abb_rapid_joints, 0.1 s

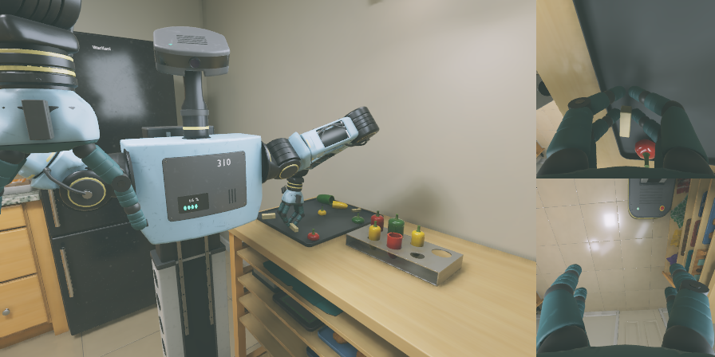R joints -12 134 39 106 -43 95 128, 381 -249 1219, 0 0 -100, 0 100 0, 112, tips 19 -66 131, 19 66 131, -19 66 131, -19 -66 131. L joints 140 62 70 130 80 53 -108, -126 414 898, -3 -16 -99, 14 98 -16, 3, tips 19 11 129, 19 -8 129, -19 -14 131, -19 15 131. Torso joints 711. Base. Camera 717 -216 1330, -82 52 -23, 54 84 -1
T_ROB_R: MoveAbsJ [-11.6,133.6,38.8,106.2,-42.9,95.0,128.3], vmax, fine, tool0;
T_ROB_R: g_MoveTo 111.7;
T_ROB_R: Set_thumb [18.6,-65.8,131.2];
T_ROB_R: Set_index [18.6,65.7,131.2];
T_ROB_R: Set_middle [-18.6,65.7,131.2];
T_ROB_R: Set_ring [-18.6,-65.7,131.2];
T_ROB_L: MoveAbsJ [140.3,62.0,70.4,130.2,79.6,52.6,-108.4], vmax, fine, tool0;
T_ROB_L: g_MoveTo 3.0;
T_ROB_L: Set_thumb [18.5,11.2,129.5];
T_ROB_L: Set_index [18.6,-8.0,128.9];
T_ROB_L: Set_middle [-18.6,-14.0,130.8];
T_ROB_L: Set_ring [-18.6,15.0,131.0];
Set_torso [710.8];
Set_base [0.0,0.0,0.0];

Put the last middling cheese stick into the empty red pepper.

T_ROB_R: MoveAbsJ [-11.7,133.6,38.8,106.1,-42.9,95.0,128.2], vmax, fine, tool0;
T_ROB_L: MoveAbsJ [134.7,47.9,76.7,136.1,73.3,48.0,-95.8], vmax, fine, tool0;
T_ROB_L: g_MoveTo 2.9;
T_ROB_L: Set_thumb [18.5,11.1,129.4];
T_ROB_L: Set_index [18.6,-7.9,128.9];
T_ROB_L: Set_middle [-18.6,-7.9,128.8];
T_ROB_L: Set_ring [-18.6,9.3,128.5];
